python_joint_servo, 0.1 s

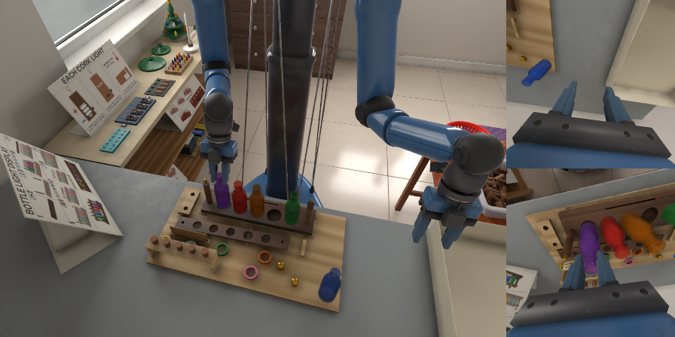R joints -22 -12 120 -5 -95 21, 394 -112 166, 26 0 -97, 0 100 0, 25. L joints 30 17 102 6 -108 -27, 507 432 242, 20 0 -98, 0 100 0, 50. Torso joints 774. Base. Camera 936 157 855, -65 -20 -74, -26 96 -3
right.servo_j([-0.384, -0.202, 2.099, -0.095, -1.650, 0.362])
right.gripper.move(0.025)
left.servo_j([0.516, 0.295, 1.773, 0.104, -1.885, -0.473])
left.gripper.move(0.050)
torso.move(0.774)
base.move(0.000, 0.000, 0.000)

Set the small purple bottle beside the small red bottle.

right.servo_j([-0.385, -0.201, 2.096, -0.095, -1.648, 0.364])
right.gripper.move(0.000)
